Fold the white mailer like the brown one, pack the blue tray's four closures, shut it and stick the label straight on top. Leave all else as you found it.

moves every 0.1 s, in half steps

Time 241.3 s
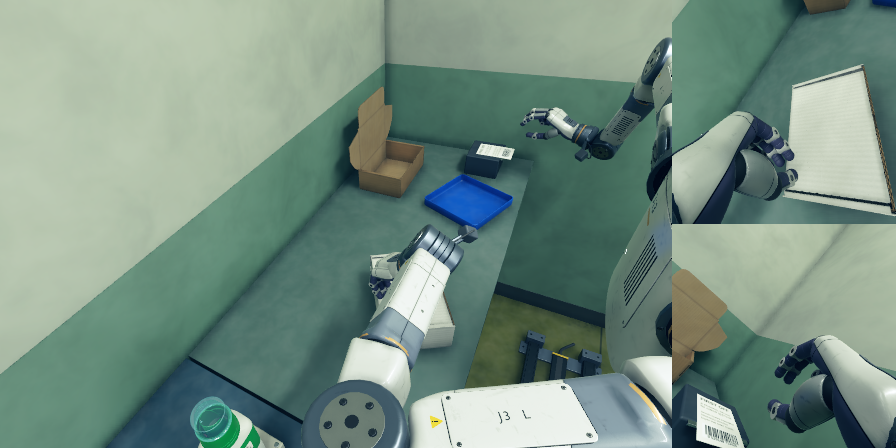C541 R641654526439549563461413530027t515526624i523568625m506568625r490540566l478539560e672584451 L517661371504600494553493415010t515466625i521441625m504441625r487440622l472438609e493601277

R531486474506484502500
R523488479504486500500
R519492481504490500500
R513494487502494501500
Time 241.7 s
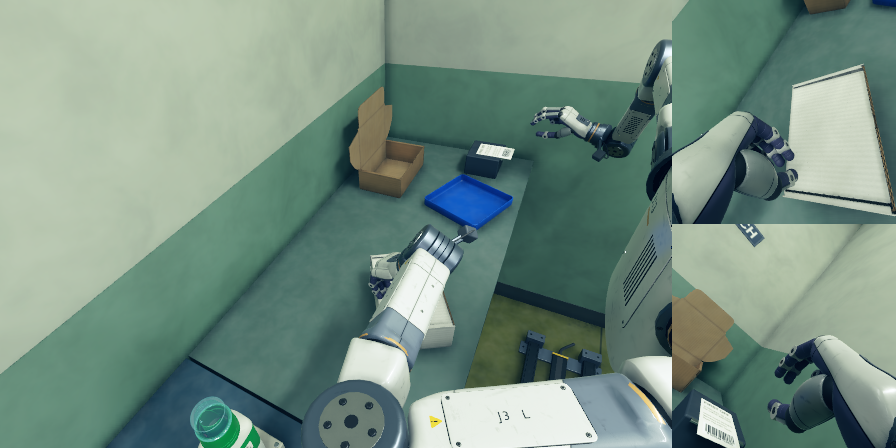C541 R646652521434547559459412524027t515526624i523568625m506568625r490540566l478539560e672584451 L517661371504600494553493415010t515466625i521441625m504441625r487440622l472438609e493601277

R506496494
R501498498500498500500
R500500500
hold
hold
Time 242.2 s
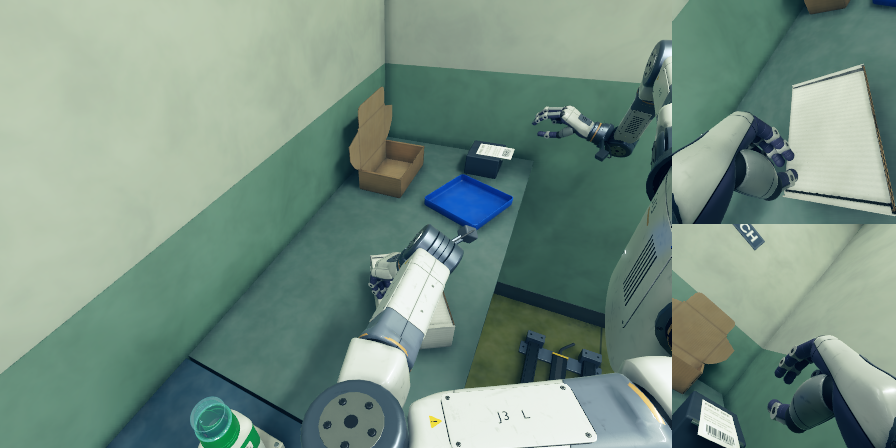C541 R646651521433547558459412523027t515526624i523568625m506568625r490540566l478539560e672584451 L517661371504600494553493415010t515466625i521441625m504441625r487440622l472438609e493601277

R499526502
R496554502
R494582506
R490592508502500501500
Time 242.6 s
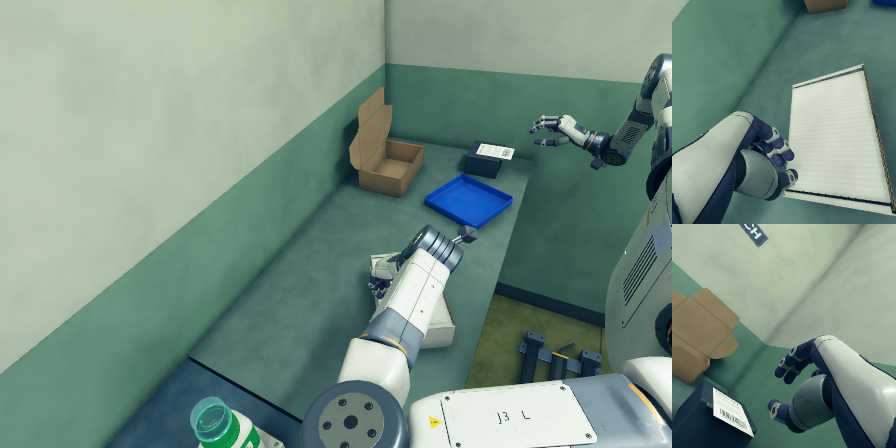C541 R645661522433546558459412523027t515526624i523568625m506568625r490540566l478539560e674594450 L517661371504600494553493415010t515466625i521441625m504441625r487440622l472438609e493601277

R480592513
R467580519
R456554524
R455528526
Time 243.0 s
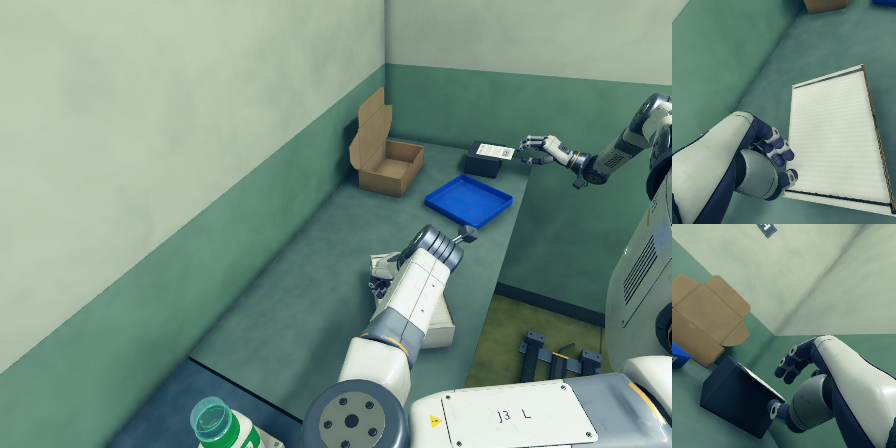C541 R639678525433546558459411523027t515526624i523568625m506568625r490540566l478539560e675614447 L517661371504600494553493415010t515466625i521441625m504441625r487440622l472438609e493601277

R464510522
R475504513
hold
R497500501
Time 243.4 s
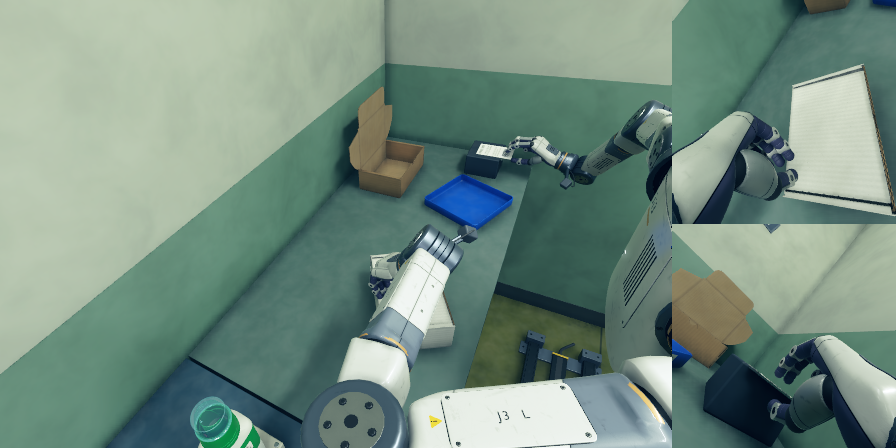C541 R633679529433546558459412523027t515526624i523568625m506568625r490540566l478539560e673618447 L517661371504600494553493415010t515466625i521441625m504441625r487440622l472438609e493601277

hold
hold
Rt500504500i500496500m500496500
hold
Ri500496500m500496500
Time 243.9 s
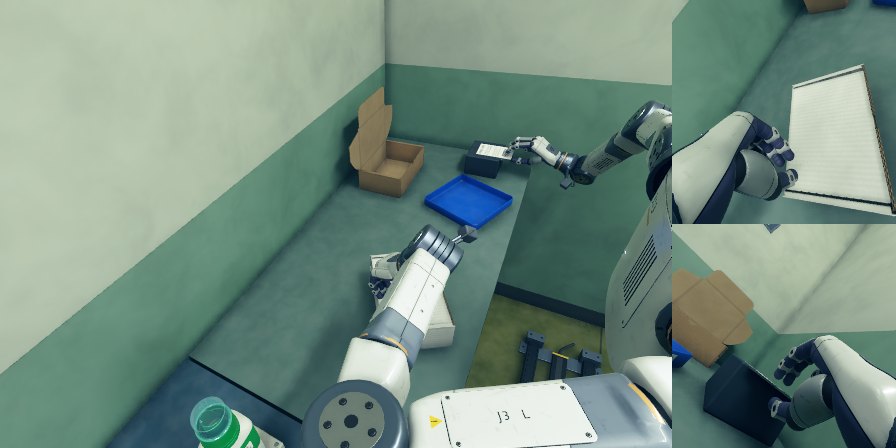C541 R633679529433546558459412523021t515529624i523565625m506565625r490540566l478539560e673618447 L517661371504600494553493415010t515466625i521441625m504441625r487440622l472438609e493601277

Rt500503500i500496500m500496500
Rt500503500i500496500m500496500
Ri500496500m500496500
Rt500503500i500496500m500496500
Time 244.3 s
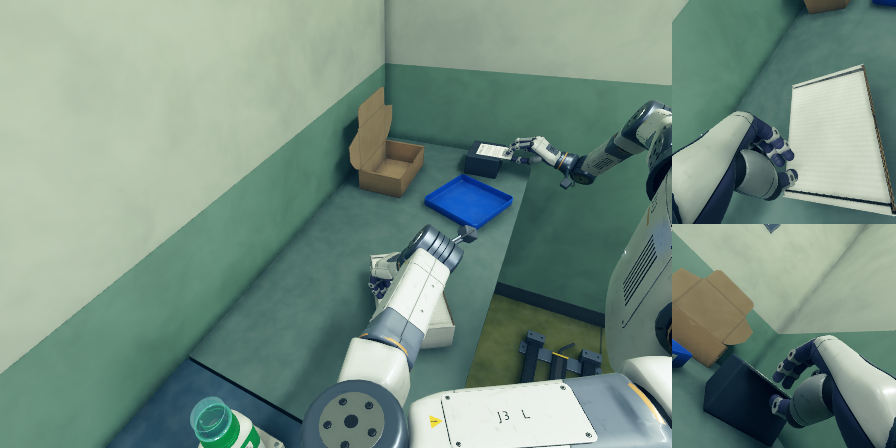C541 R633679529433546558459412523013t515532624i523560625m506560625r490540566l478539560e673618447 L517661371504600494553493415010t515466625i521441625m504441625r487440622l472438609e493601277

Rt500503500i500496500m500496500
Rt500503500i500495500m500495500
Rt500503500i500495500m500495500
Rt500503500i500499500m500495500
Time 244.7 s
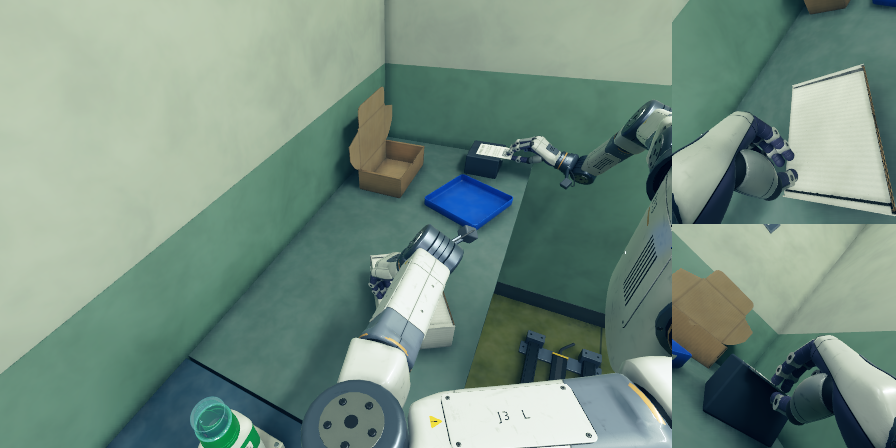C541 R633679529433546558459412523005t515536624i524556626m507555625r490540566l478539560e673618447 L517661371504600494553493415010t515466625i521441625m504441625r487440622l472438609e493601277

R500500500t500503501i500501500m500498500
Rt500503501m500501500
Rt500504500m500501499
Ri500499499m500498499
Rt500506498i499496499m499495499l501500499
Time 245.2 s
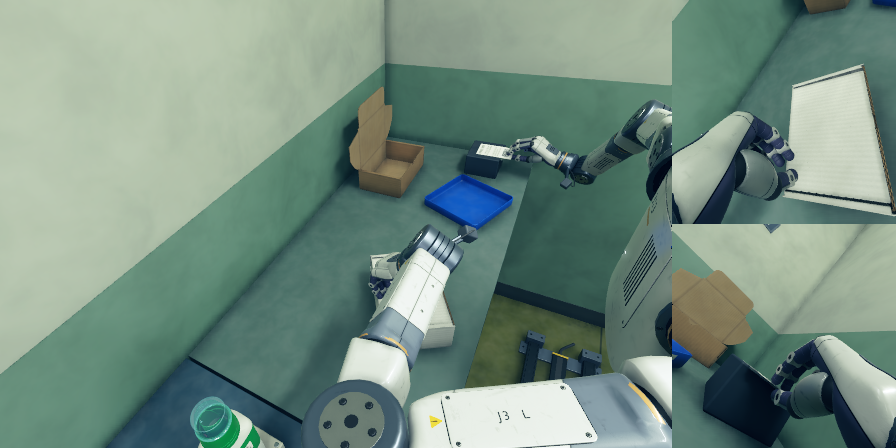C541 R633679529433546558459412523002t515539625i524557626m507555625r490540566l478539560e673618447 L517661371504600494553493415010t515466625i521441625m504441625r487440622l472438609e493601277

Rt501508497i499494498m499494498r500500497l501500498
Rt501507497i499496499l501500497
Rr500500497
Rt501508498r500501498l500500498
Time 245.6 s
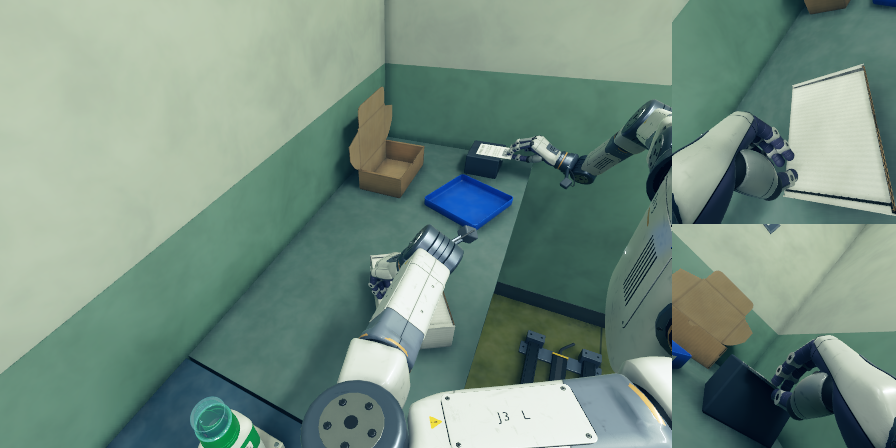C541 R633679529433546558459411523000t515540624i523555625m506554626r490540563l479540557e673618447 L517661371504600494553493415010t515466625i521441625m504441625r487440622l472438609e493601277

Rt501509497i500496499m500494498r500501498l500500498
Rt501510496m500494497r500501498l500500498
R500500500t501510496i499495498m500493496r500501497l500501498
R499492502t501511496i498494498m499492496
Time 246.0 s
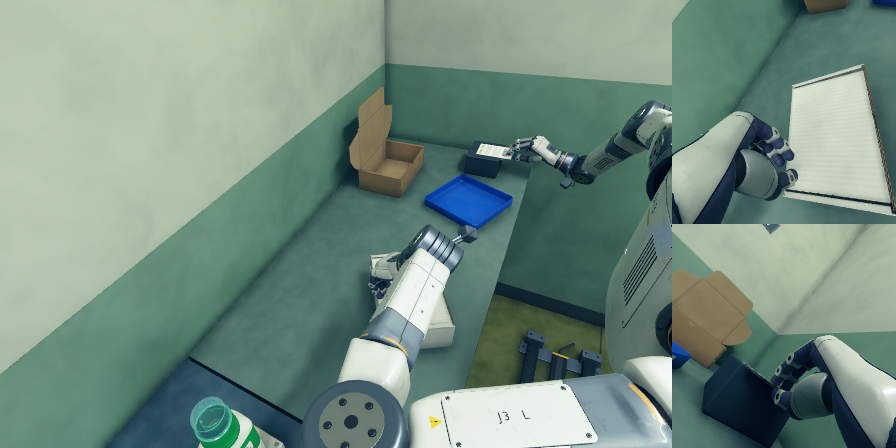C541 R633679529433546558459411523000t515541624i524555625m507554626r490541560l478540555e673617447 L517661371504600494553493415010t515466625i521441625m504441625r487440622l472438609e493601277

R497480501t501512496r500501498l501501498
R496470502t501513495i499494497m499492496r500501498
R493466503t502513495i499493497m499492496r500501498l500501498
R492464505
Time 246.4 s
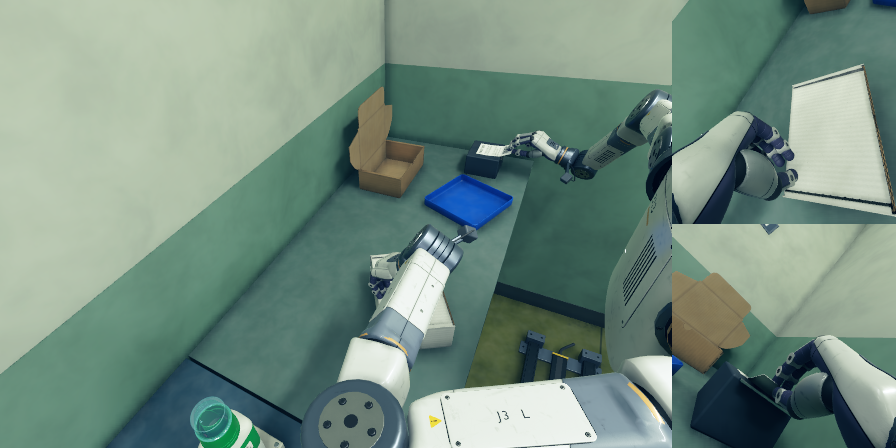C541 R632673529433546558459412523000t515542623i523554624m506553625r490542558l479541552e674611448 L517661371504600494553493415010t515466625i521441625m504441625r487440622l472438609e493601277

R491462506
R491460506
R492456505
R494454501
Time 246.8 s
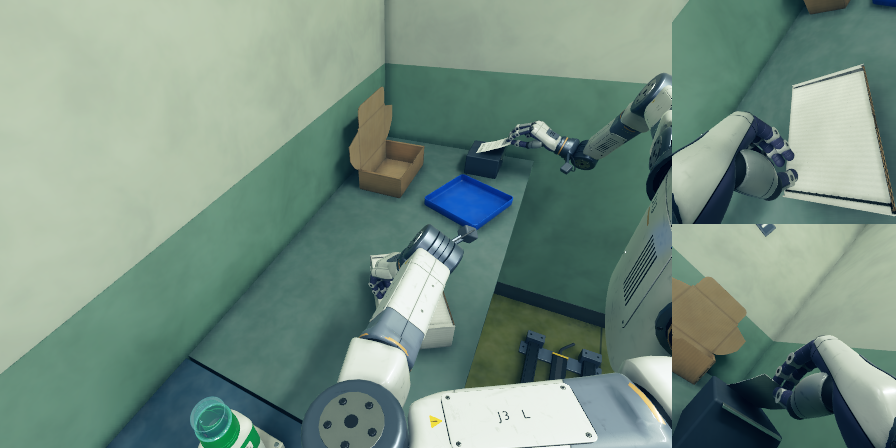C541 R631665530433546558459412523000t515542623i523554625m505553625r490543557l478542552e674602450 L517661371504600494553493415010t515466625i521441625m504441625r487440622l472438609e493601277

R497452501m500492496r500501499l500500499
R499452494
R494456484500498500500
R472466458500496500500
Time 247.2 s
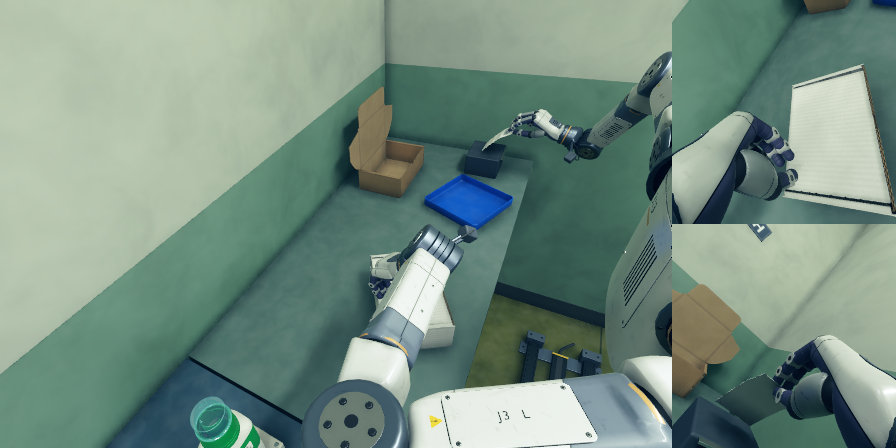C541 R630655529433546558459412523000t515542623i523554625m505553625r490544556l478542551e674591451 L517661371504600494553493415010t515466625i521441625m504441625r487440622l472438609e493601277

R449478434498492499500
R435488420498490499500e499450494
R432492416501488498500e503462492
R431494415500488500500 L501500498
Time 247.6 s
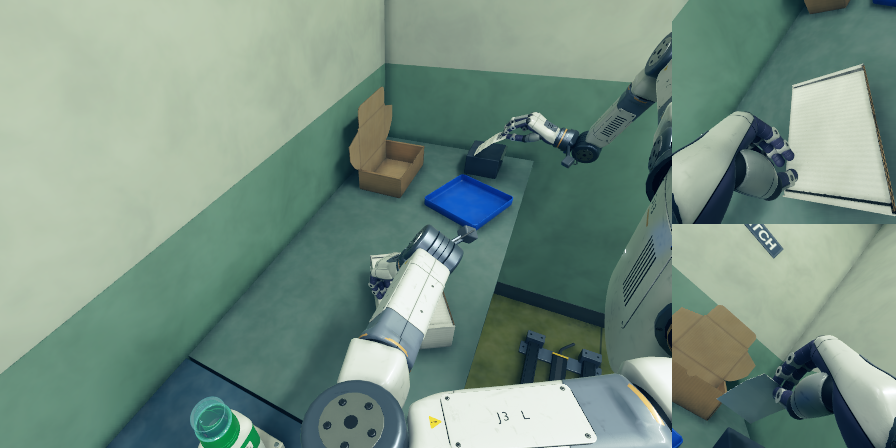C541 R617652513430547554457412520000t515542623i523554625m505552625r490544556l478542551e673580450 L517661371504600494553493415010t515466625i521441625m504441625r487440622l472438609e493601277

R431496418498488499500
R428496419498488499500 L500500500
R430494417501488498500
R431494415501488498500
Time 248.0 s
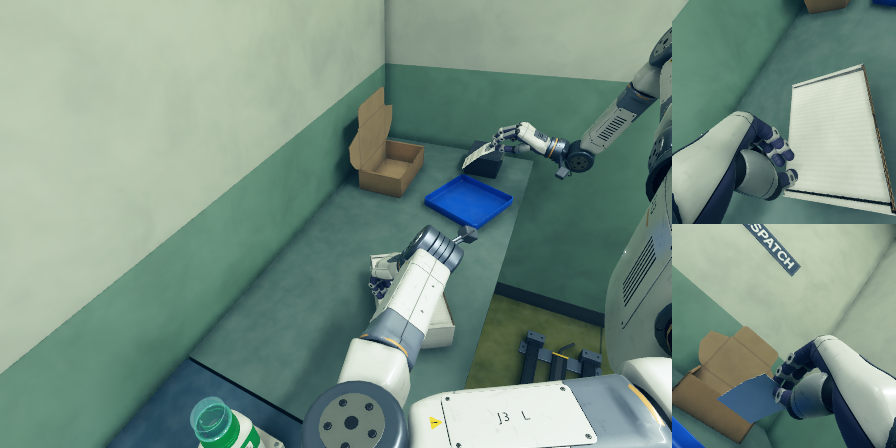C541 R602651496427548548455413517000t515542623i523554625m505552625r490544556l478542551e673576449 L517661371504600494553493415010t515466625i521441625m504441625r487440622l472438609e493601276

R431494415498490499500
R431496418498490499500
R430496417498488499500
R433496419498488499500
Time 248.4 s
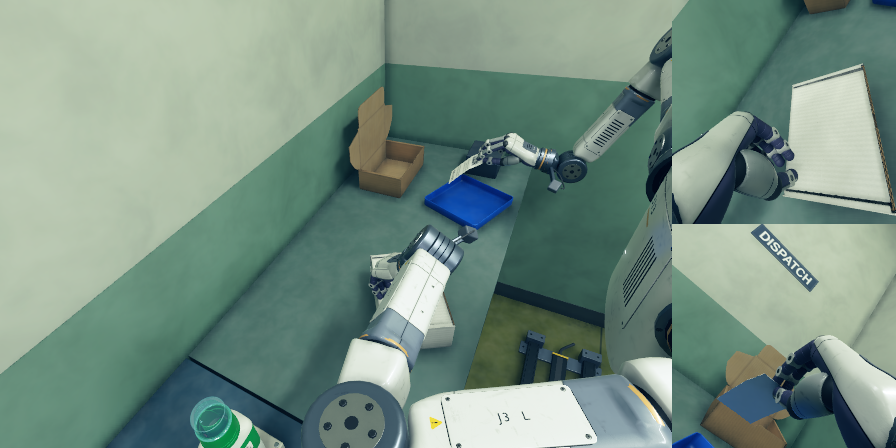C541 R588650478424549543452413514000t515542623i523554625m505552625r490544556l478542551e673576449 L517661370504600494553493415010t515466625i521441625m504441625r487440622l472438609e493601276

R432496416501488498500
R435498416501490498500
R437498412498490499500
R440502412498488499500
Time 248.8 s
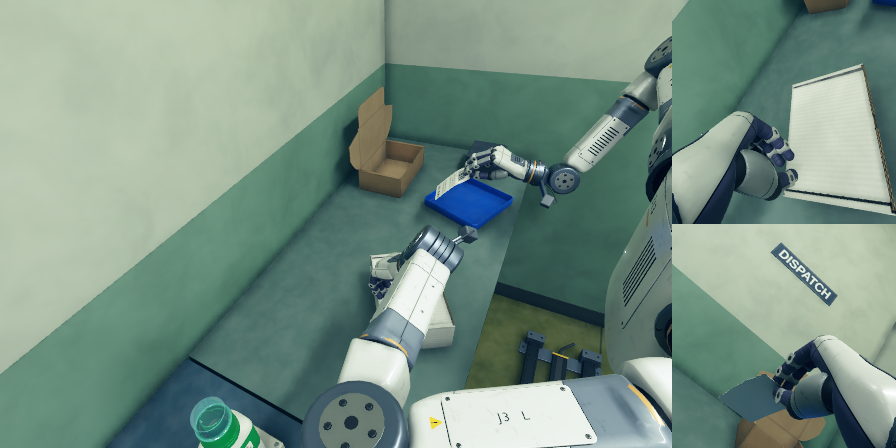C541 R573649459422550537450414511000t515542623i523554625m505552625r490544556l478542551e673583450 L517661370504600494553493415010t515466625i521441625m504441625r487440622l472438609e493601276

R441504410498488499500t501512496i498492497
R442504408500490500500
R443504407501490498500
R445504408499488497500
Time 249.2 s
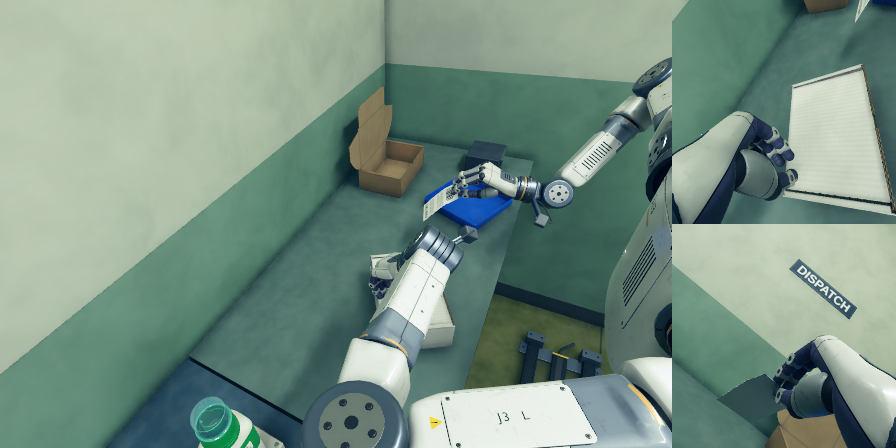C541 R561650440420551531449414507000t515542624i523553625m505553625r490544556l478542551e673598451 L517661371504600494553493415010t515466625i521441625m504441625r487440622l472438609e493601276

R443504407498488499500
R444504410498490499500
R444504410501490498500
R443504407501488498500
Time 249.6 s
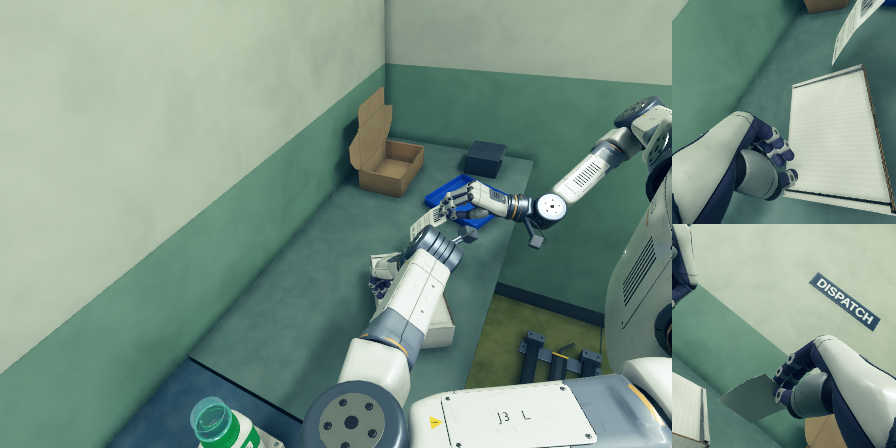C541 R549651420418552525447415504000t515542624i523553625m505553625r490544556l478542551e668619449 L517661371504600494553493415010t515466625i521441625m504441625r487440622l472438609e493601276

R443504407498488499500
R444504410498490499500
R444506410499490497500
R452504422501490498500
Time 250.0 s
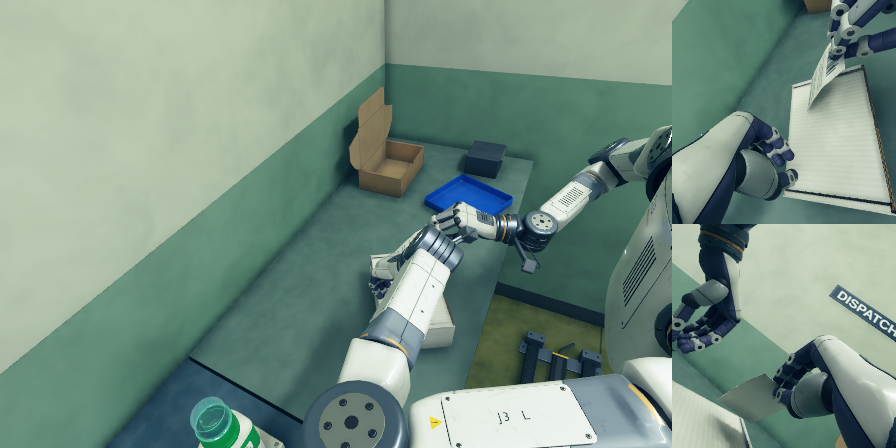C541 R537652401417553518446416500000t515542624i523553625m505553625r490544556l478542551e656641442 L517661371504600494553493415010t515466625i521441625m504441625r487440622l472438609e493601276

R463502436500492500500
R474502455500494500500
R482502472
R491500487
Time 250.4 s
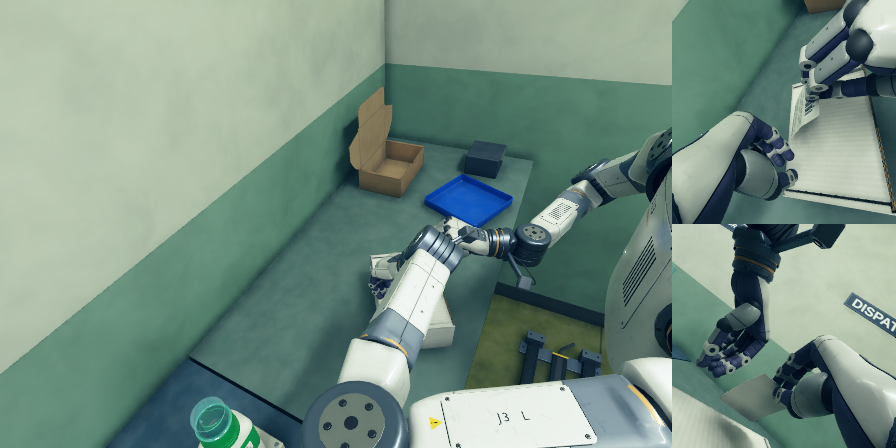C541 R530653390417553515446416498000t515542624i523553625m505553625r490544556l478542551e648649438 L517661370504600494553493415010t515466625i521441625m504441625r487440622l472438609e493601276

R498500496
hold
hold
hold
R501510498504496498500
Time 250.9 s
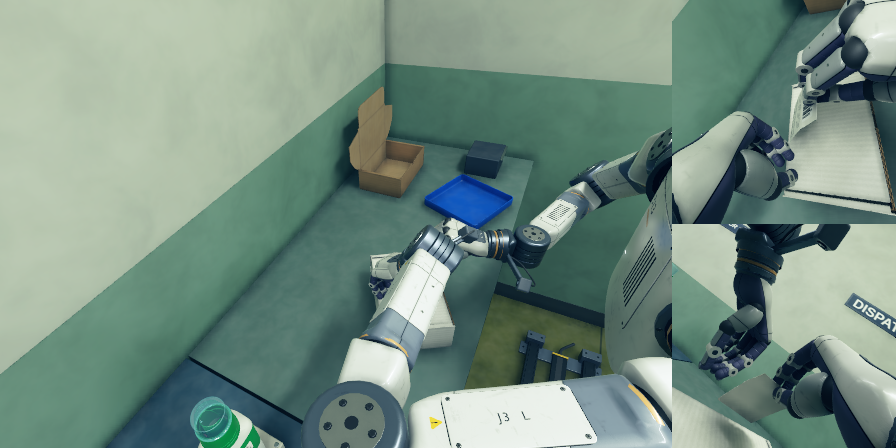C541 R530653390417553515446416497000t515542624i523553625m505553625r490544556l478542551e647650437 L517661371504600494553493415010t515466625i521441625m504441625r487440622l472438609e493601276

R503518495508494498500
R505520496510494499500
R505522496510494499500 L502502501
R511526498506496502500 L501506510
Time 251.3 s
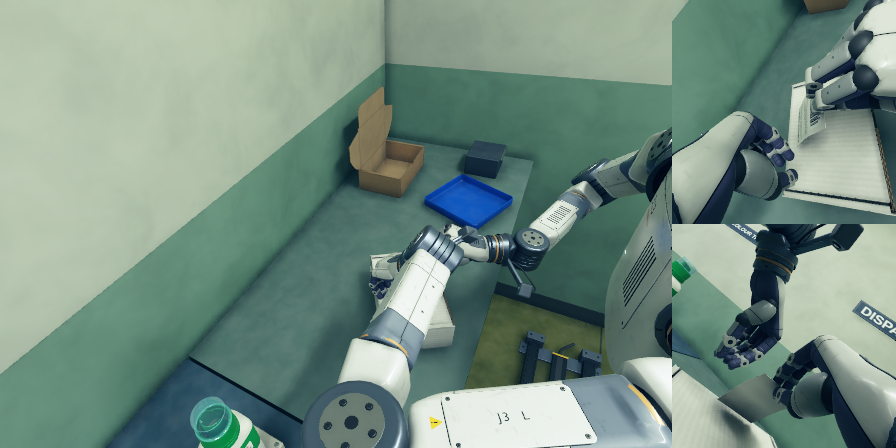C541 R531657389416553515446417489000t515542624i523553625m505553625r490544556l478542551e648649438 L517661371504600494553493415010t515466625i521441625m504441625r487440622l472438609e493601277

R517530499501498506500 L499512523
R521536501499500509500 L499520542
R519536503500500512500 L499526557
R519536503501500510500t500511496 L499530561
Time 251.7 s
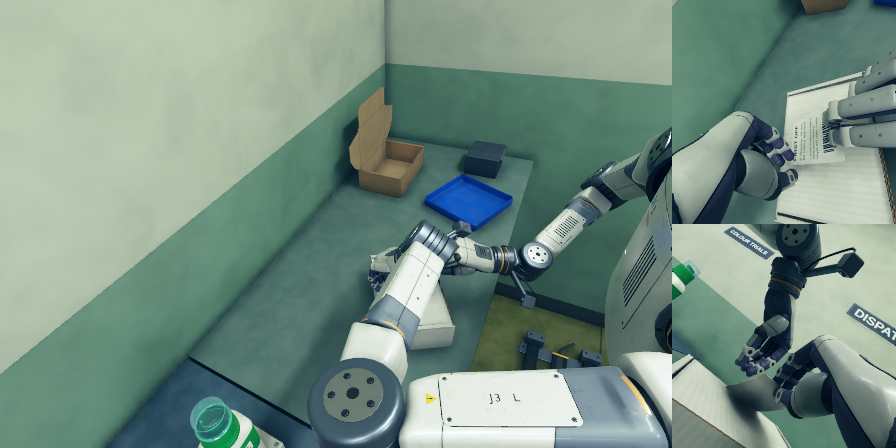C541 R535664389413547514451413489000t515542624i523553625m505553625r490544556l478542551e653650436 L517666380504600494553493415010t515466625i521441625m504441625r487440622l472438609e494604284

R516536501499500509500 L497532557
R512532500499500509500 L499540539
R510524499499500509500 L499548523e508522524
R506514499 L501542510
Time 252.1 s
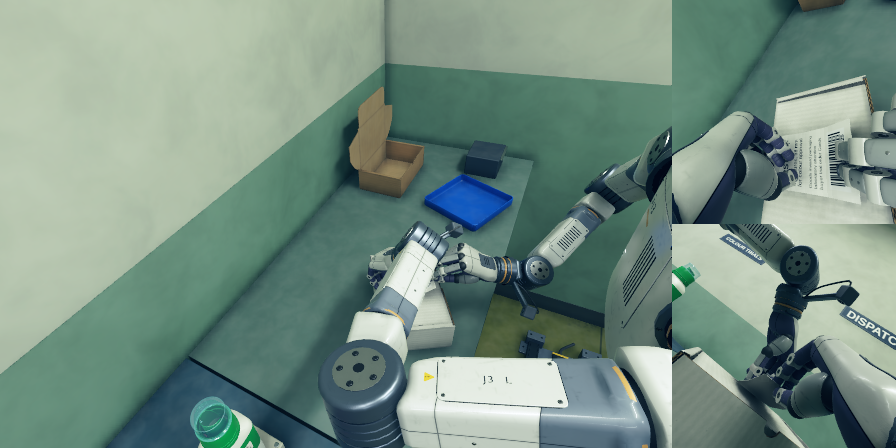C541 R537670389410542514457410489000t514542624i523553625m505552625r490544556l478542551e655651434 L516675388504600494553493415010t515466625i521441625m504441625r487440622l472438609e496609293

L500526504
L501516498
Li500496501m500497501
hold
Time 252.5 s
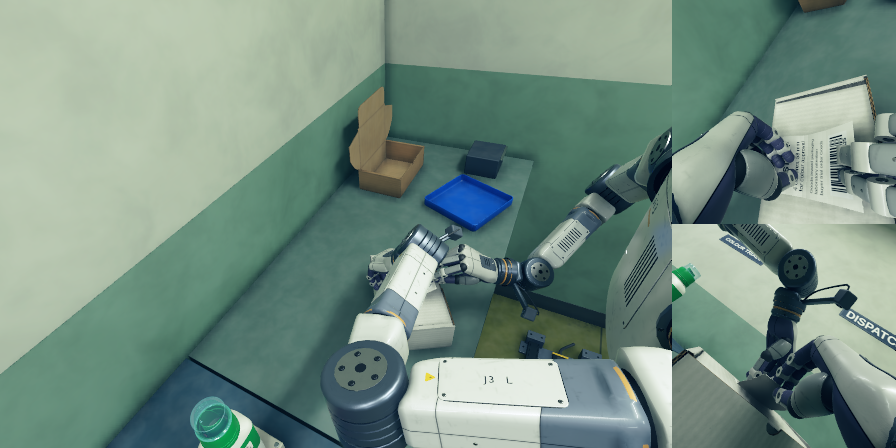C541 R538670389410541514457410489000t514542624i523553625m505552625r490544556l478542551e655651433 L516675388503600495553494415007t515466624i521444624m504443624r487440622l472438609e496610294

Li500495502m500496502
Rt500509496i499494497m500494497 Li500495502
R499498502t500503499i500498499m500498499 Li500494503m500495503
R499496502t500499500i500501500m500501500
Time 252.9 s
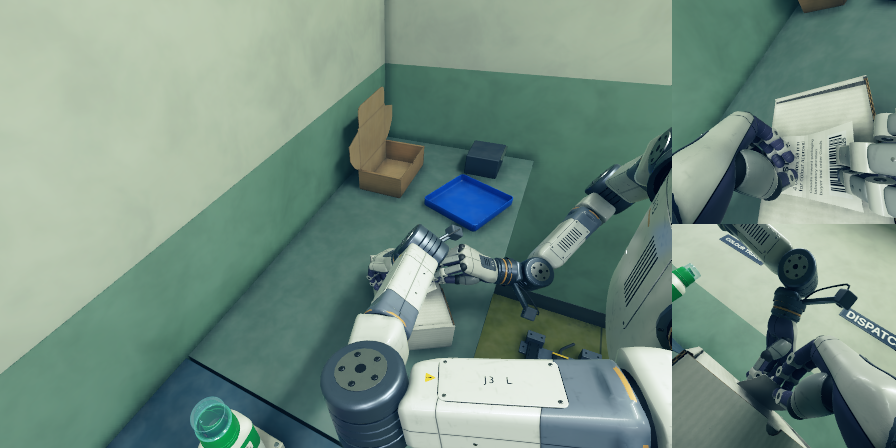C541 R537670389410542514457410489000t514541624i523554625m506552625r490544556l478542551e655651433 L516675388503600496553494415008t515466624i521444625m504442624r487440622l472438609e496610293

Rt500497500i500503500m500503500 Li501493503
Rt500495500i500505500m500505500 Li501492502m500495502
R503502502t500491500i500507500m500509500r500498504l501498504 Li501491502
R509504501t500491500i501506501r500499504l500499503
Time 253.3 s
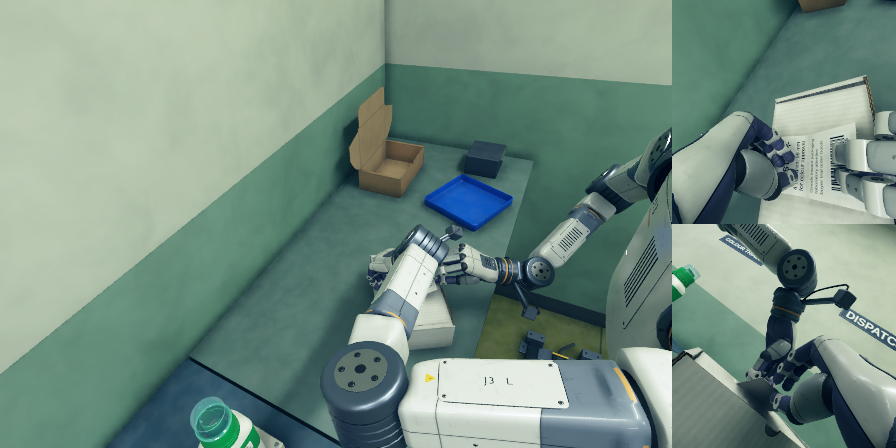C541 R538670389410542514457410489012t515533624i523560625m506559625r490542558l478540553e655651434 L516675388503600496553494415008t515466624i521443625m504442625r487440622l472438609e496610293

R515504502t500493500r500499504l501498506 Li501490502m499494503
R522502502t500497500r500500504l500500503
R529500502m501501500r500500502l500500503 Li501489502
R532498502t499501499r500500502l500500502
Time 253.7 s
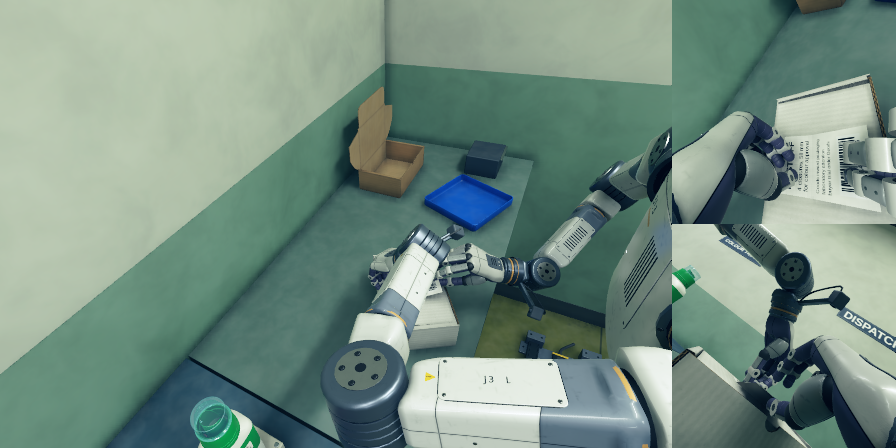C541 R542670389410541514457410489020t516527625i524562625m506562625r490542562l478540557e658649434 L517675389504600496552494415009t515466624i521442625m504442624r487440622l472438609e496610294

R523498501500500500500t498503499r500500502 Lm499493504
R513500499 Li500490503
Rt499503500r500499501l501500501 Lm500493503
Rr500499501 Lm500493503
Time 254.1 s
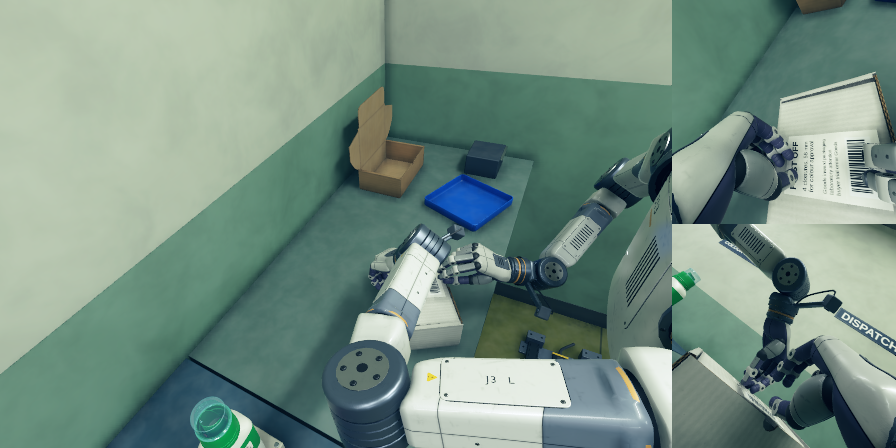C541 R545670389410541514457410489017t515530624i524562625m507563625r490542564l479539559e660648435 L517675388503600496552494415010t515466624i521440625m504441625r487440622l472438609e496610294

hold
Rr500499501l500500501
R495502504
R493504503r500499501
